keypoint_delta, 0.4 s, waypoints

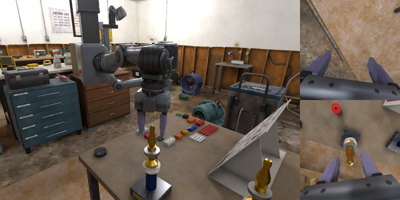R 10 266 470, 0 100 0, 96 0 -26, 55. L 37 598 1732, 1 100 0, -31 0 -95, 94. Base. Camera 1323, 1 34 94, 100 -1 0

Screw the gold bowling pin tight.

R481425543463500506539499488 L500499500 B500500500
